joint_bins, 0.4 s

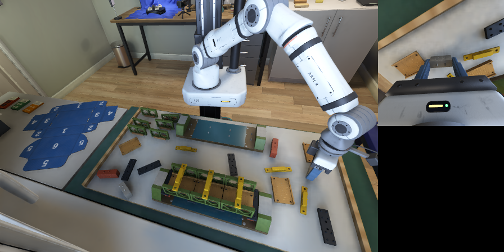R joints -39 49 76 0 55 -23, 563 413 39, 0 0 -100, 89 -46 0, 54. Torso joints 378. Camera 926 112 599, -67 -19 -72, -18 98 -10

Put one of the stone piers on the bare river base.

128 125 128 128 131 128 106 128
